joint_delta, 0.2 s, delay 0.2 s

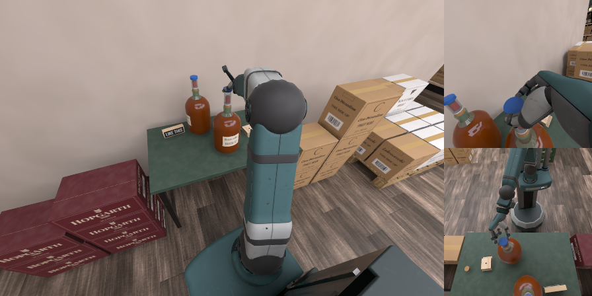R joints 26 18 97 4 66, 692 -262 410, 76 24 -60, 30 -95 0, 26, tips 15 18 124, 15 73 125, 7 45 62. Torso joints 521. Camera 11 135 794, 61 -32 -72, -47 -88 0

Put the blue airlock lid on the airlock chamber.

R501506515468510485t501516497i502484497m500500500
